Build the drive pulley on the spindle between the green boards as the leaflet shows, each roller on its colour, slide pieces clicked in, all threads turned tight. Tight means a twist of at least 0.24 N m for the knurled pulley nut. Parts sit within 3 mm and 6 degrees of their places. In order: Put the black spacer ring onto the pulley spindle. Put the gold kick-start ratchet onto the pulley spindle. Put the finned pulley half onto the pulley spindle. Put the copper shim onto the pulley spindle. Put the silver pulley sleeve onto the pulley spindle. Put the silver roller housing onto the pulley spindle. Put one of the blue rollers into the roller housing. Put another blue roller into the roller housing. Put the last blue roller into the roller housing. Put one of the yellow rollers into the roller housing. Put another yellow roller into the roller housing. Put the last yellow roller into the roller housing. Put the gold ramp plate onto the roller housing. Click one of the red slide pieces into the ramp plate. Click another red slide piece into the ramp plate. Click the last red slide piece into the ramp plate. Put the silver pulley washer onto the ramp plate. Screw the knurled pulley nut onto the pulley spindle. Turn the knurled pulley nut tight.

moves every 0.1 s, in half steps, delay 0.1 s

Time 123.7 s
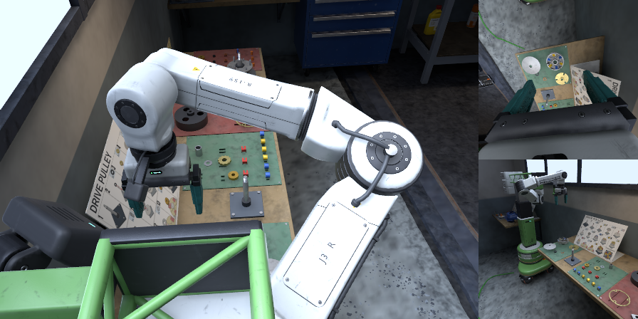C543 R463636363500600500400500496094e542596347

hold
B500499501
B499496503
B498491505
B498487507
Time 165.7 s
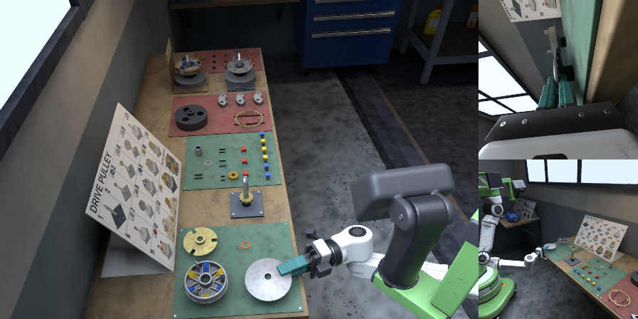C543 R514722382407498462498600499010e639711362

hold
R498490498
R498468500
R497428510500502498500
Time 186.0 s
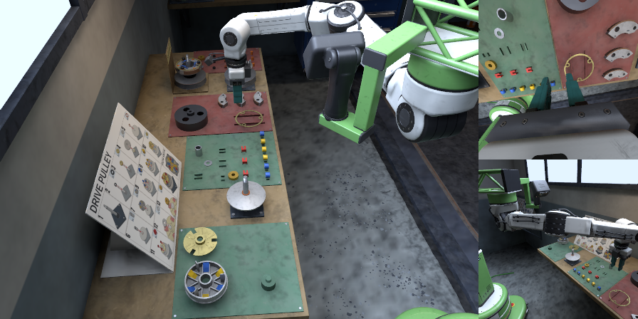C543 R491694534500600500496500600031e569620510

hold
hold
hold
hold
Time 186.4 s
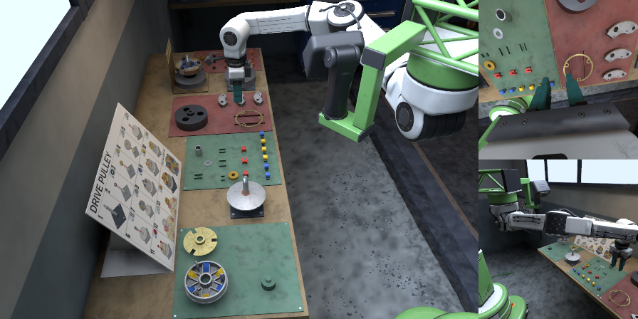C543 R491694534500600500496500600031e569620510

hold
R489496491500498500506
R474494478500494500500
R449490458500490500500
R430486443500486500500
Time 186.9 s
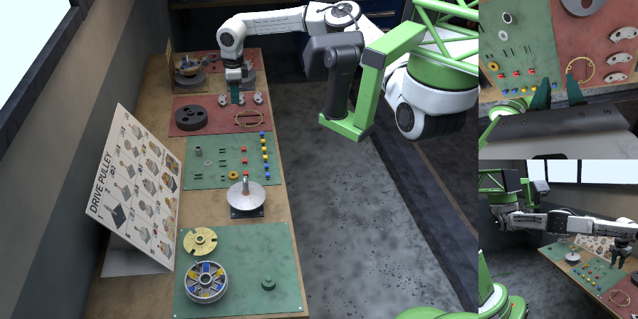C543 R487693531500600500493500600031e567620510

R415484430500482500500
R410484427500480500500
R412484426500482500500
R419486432500484500500
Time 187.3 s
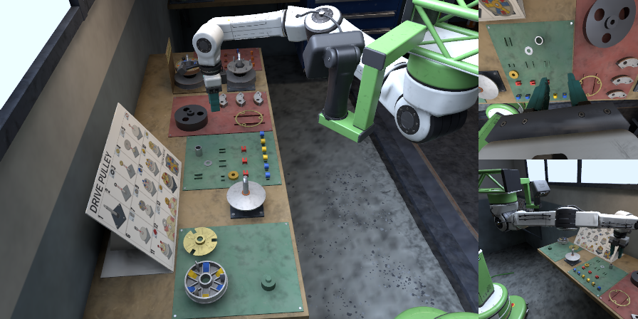C543 R467690515500600500479500598037e548620501

R432498443500486500500
R449510456500488500500
R470516476
R487516491
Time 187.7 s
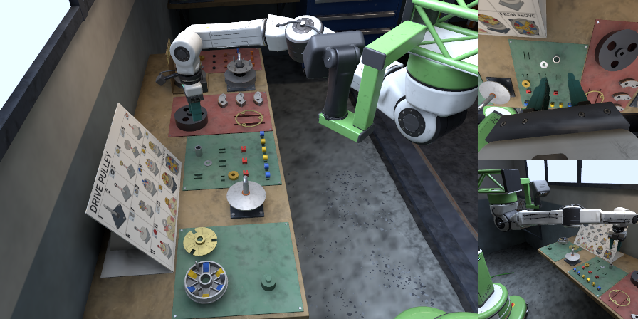C543 R456690505500600500471501596037e538622494

R498512498
hold
hold
hold
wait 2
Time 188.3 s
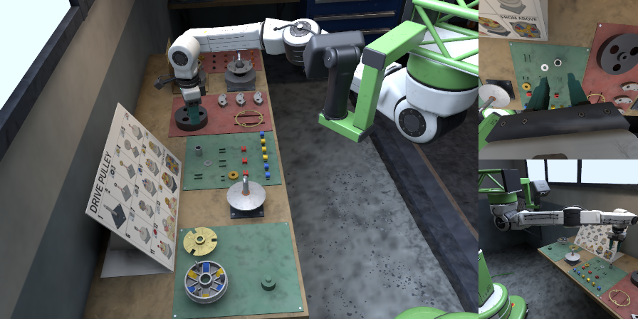C543 R455692505500600500471500596037e537624493

hold
R500498502
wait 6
R500518498
R500540498500498500500
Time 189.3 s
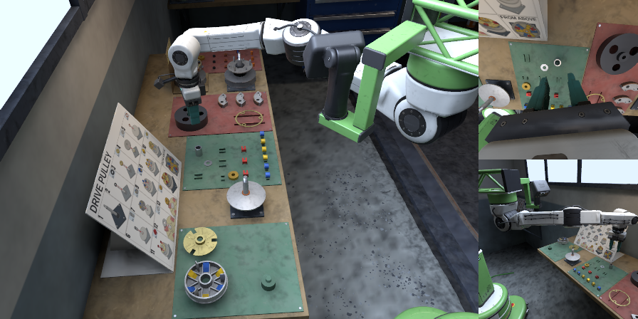C543 R455692505500600500471500596037e537624493

R500572496
R500594496
R500596496502500500500
R500580498
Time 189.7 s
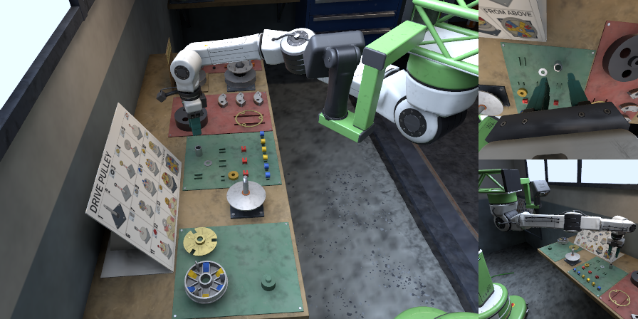C543 R455706504500600500470501595037e535632493

R500556500
R500536500
R500514500
hold
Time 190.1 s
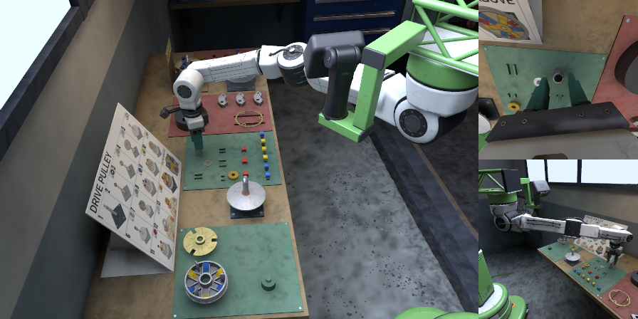C543 R455720504500600500470500595037e534640491

hold
hold
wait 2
R500512498
R500526498498500500478
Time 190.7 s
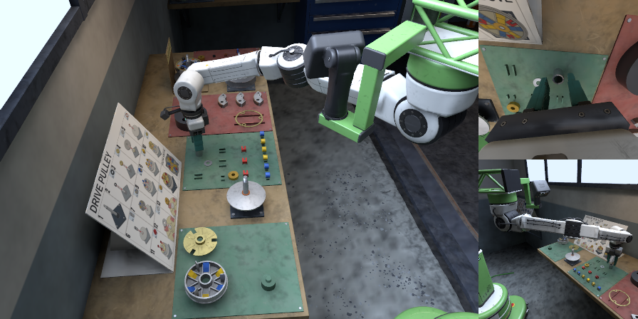C543 R455721504500600501470500595037e534640491

R500530500
R500524500
R500512500
hold
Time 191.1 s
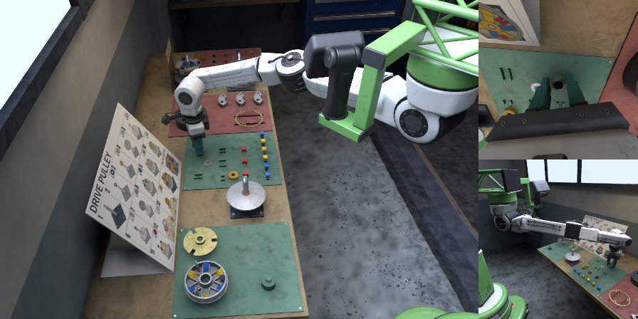C543 R455726504500600500470501595028e533643489

R502500500
hold
hold
R500500500500500500490
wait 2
R502486498
R505470492500498500500
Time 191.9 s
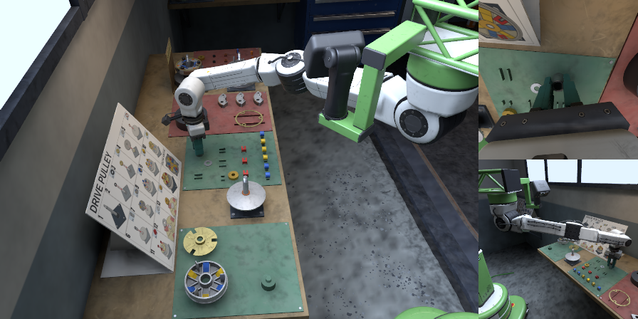C543 R455726504500600500470500595023e533643490

R520448472500492500500
R534436449500486500500
R549436430500482500500
R556442416498480500500
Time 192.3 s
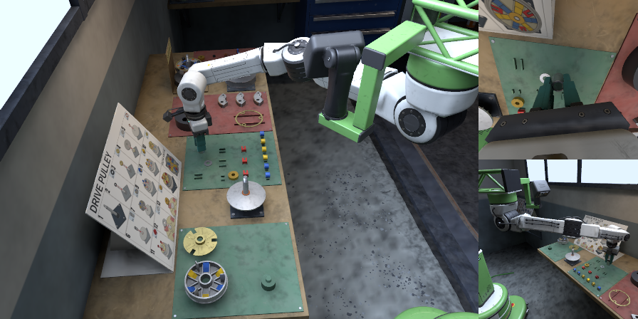C543 R460715497500600500464499593023e541632497

R561446409498478500500e542436525
R561446407500476498500
R561446407500476498500
R561446409498476498500
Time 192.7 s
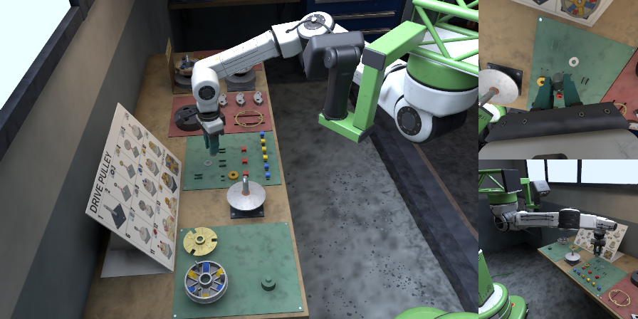C543 R473704478499600501449499586023e549618501

R561446409498476498500
R561448409498478498500
R558450413500480498500
R552456422500480500500
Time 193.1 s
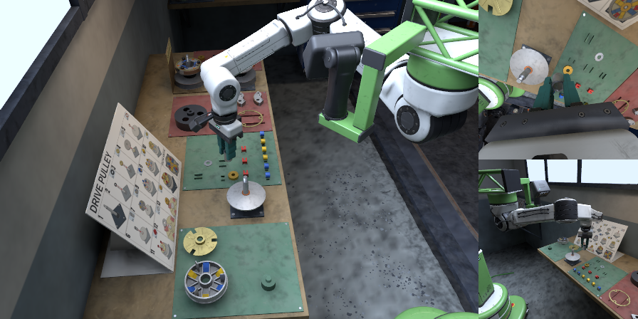C543 R486693459500600500435500576023e553608501

R541468435498482500500
R532482449498488498500
R520498468500492498500
R509508483
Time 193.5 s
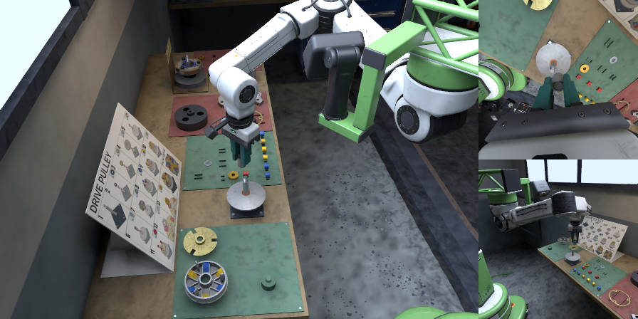C543 R494687448500600500428500569023e554604500

R504508496
hold
hold
hold
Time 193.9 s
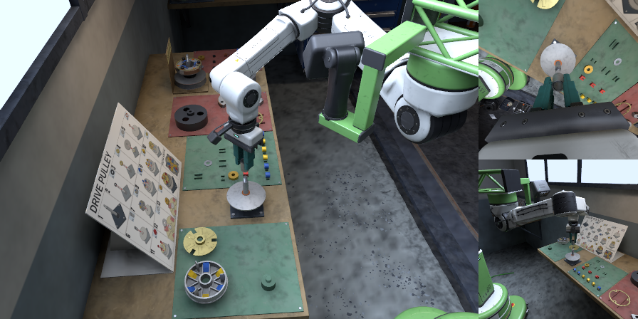C543 R495689446500600500427500568023e553605500

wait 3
R500514498
R500528496
R500534496
R500530498
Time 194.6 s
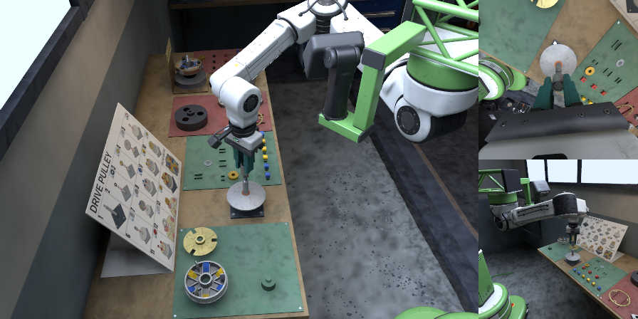C543 R495694446500600500427500568023e551608500

R500528500
R500530500
R500530500
R500534500
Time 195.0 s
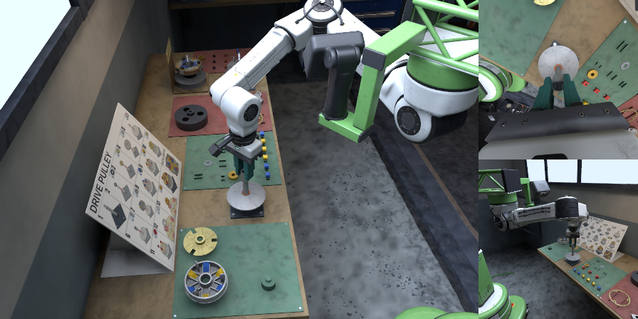C543 R495700446500600500427500568023e550612500

R500544500
R500554500
R500544498
R500528498
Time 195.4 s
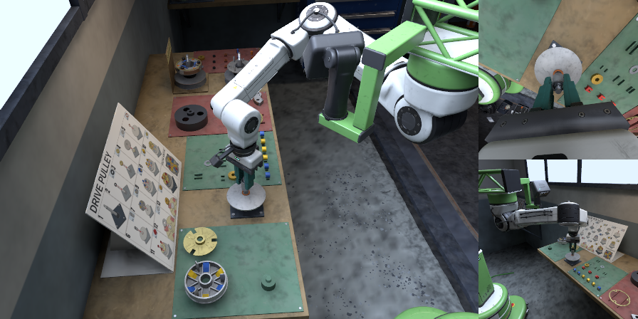C543 R495710446500600500427500568023e547618500

R500512498
hold
hold
R500498498498500500510
hold
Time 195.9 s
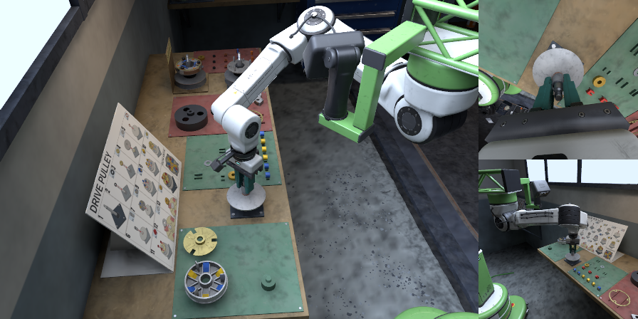C543 R495712446500600500427500568023e547619500

hold
hold
hold
hold
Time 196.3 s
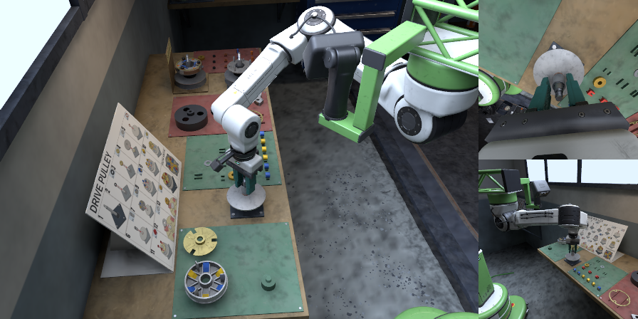C543 R495712445500600499426500568033e547619500

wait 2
R500482502
R500462500
R497440492
R492430479500498500500
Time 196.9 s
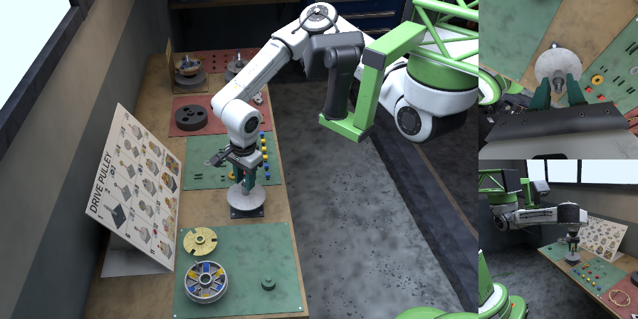C543 R495704445500600499427500568033e548615500

R480440445500492500500
R467462412500490500500
R458486391502488500500
R453502383502486500511
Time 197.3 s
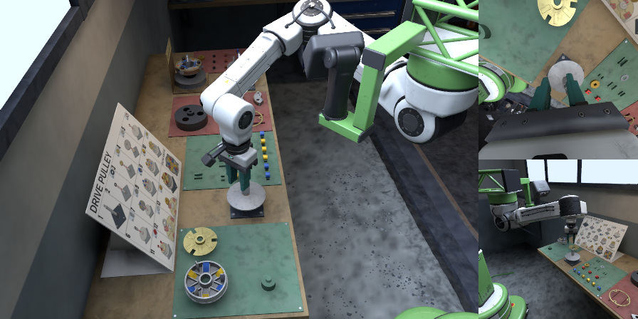C543 R489696429500600500422500563033e537611491

R453514379500486500500
R453518379498486500500
R453518379500486500500
R453518379500488500500
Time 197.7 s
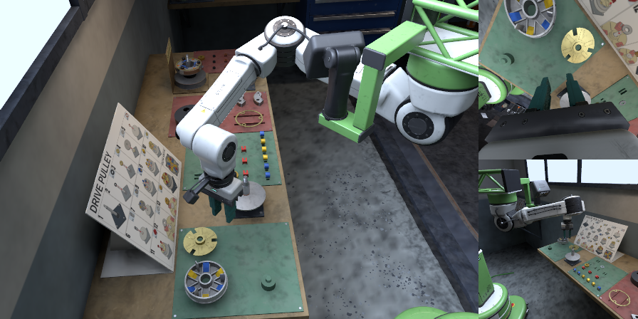C543 R479699403501600500416500554037e519616471

R455522383500488502500
R460530395498488502500
R468538416498490502500
R478544444500494502500
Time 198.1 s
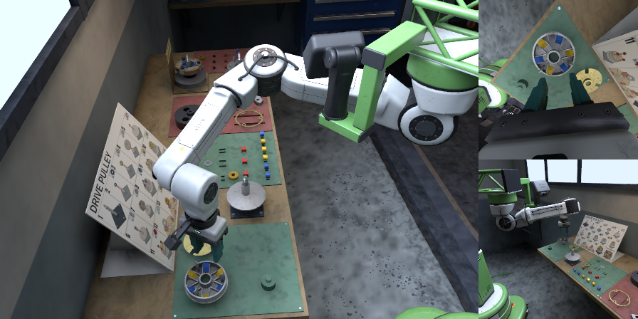C543 R471705381500600500412501547044e508623451

R488540471500496502500
R495528488
R498514498
hold
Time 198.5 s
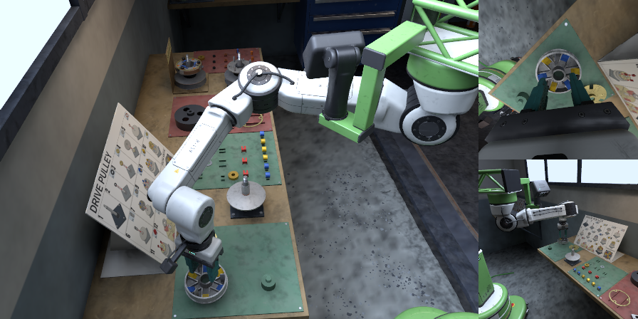C543 R469712377500600500411500546044e506628446

hold
hold
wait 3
R502510502
R502522502498502500500
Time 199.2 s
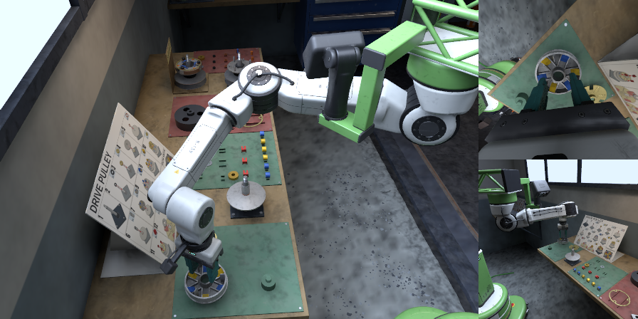C543 R469712377500600500411500546044e506628446

R502532502
R500534502500500500479
R500528500
R500520500500500500500
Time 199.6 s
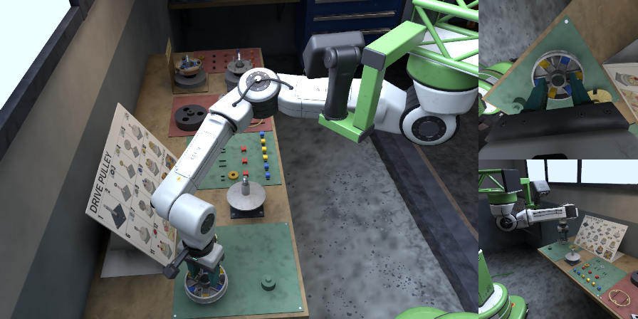C543 R469719377500600499411500546041e506632446

R500510500
hold
R500502500
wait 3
R500486500
R500466502
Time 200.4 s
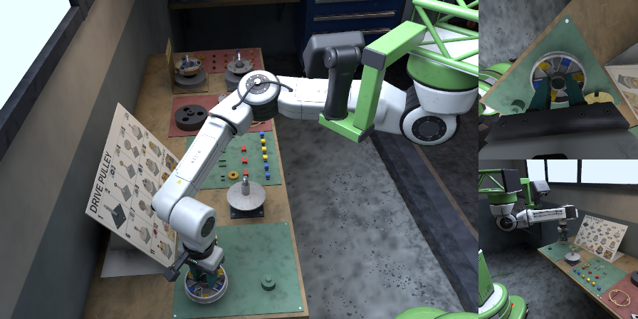C543 R469720377500600499411500546032e506633446

R503432508
R509410519e512436529
R520408549
R530422580
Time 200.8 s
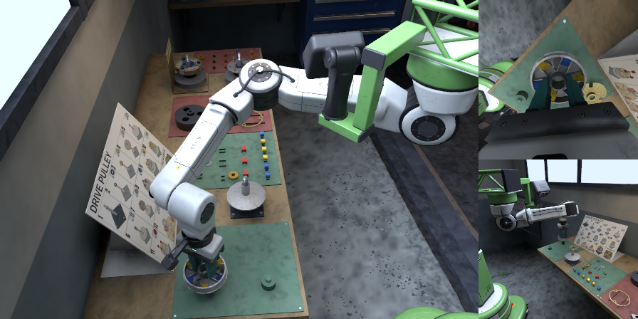C543 R471706380499600499411500546032e509621453

R540444601
R544460609
R547472615502498498500
R547478619
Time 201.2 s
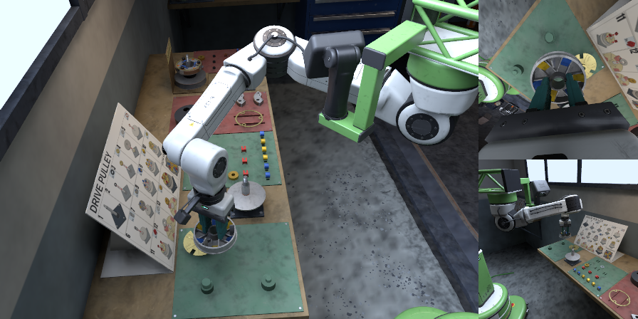C543 R477696399499600499411500547032e517614468

R547484619
R547484619
R545486615
R542486607
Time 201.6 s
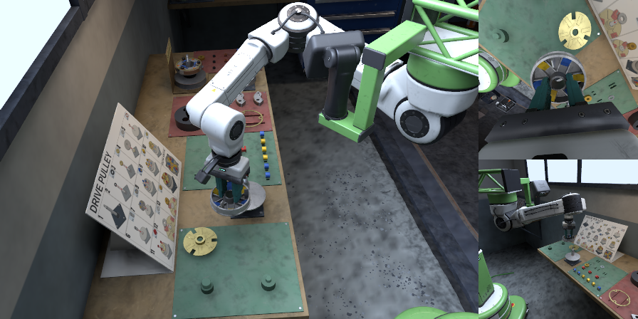C543 R488691427500600500411500546032e539609492

R537494591
R529502572
R517510543500498500500
R507514519
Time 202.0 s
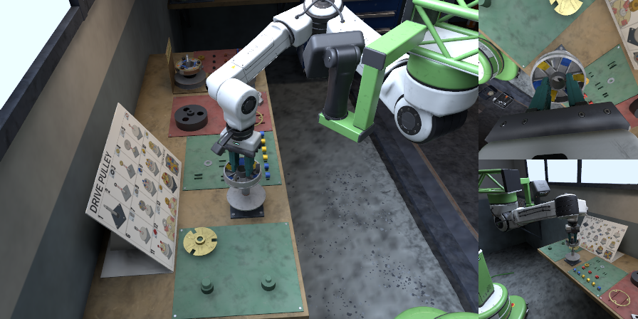C543 R495691445500600500411500546032e552609501

hold
hold
R500498500
hold
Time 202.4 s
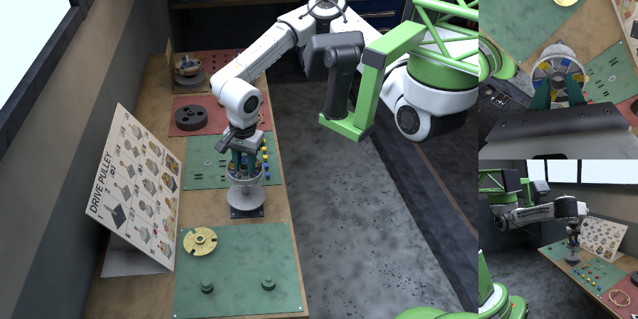C543 R495693446500600500411500545032e552609501

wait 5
R500500498
R502504498502500500500
R502516498
R500526500
R500534500
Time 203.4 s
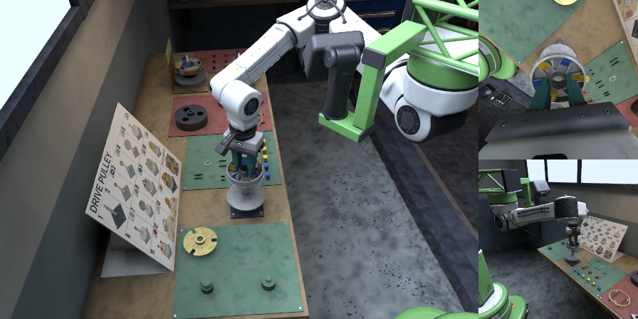C543 R495696446500600501411500545032e551611501

R500534500
R500530500
R500524500
R502530500
